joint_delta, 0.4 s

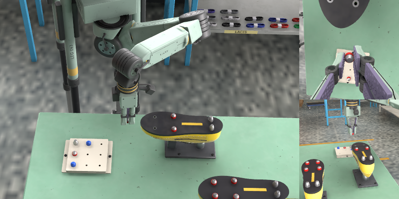R joints -53 117 67 108 57 100 -142, 623 -69 192, 1 -1 -100, 98 -20 1, 15. Torso joints 556. Base. Camera 1589 -390 1460, -61 25 -76, 34 94 4

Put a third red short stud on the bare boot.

R369503472515482518421493 T498 B500500500
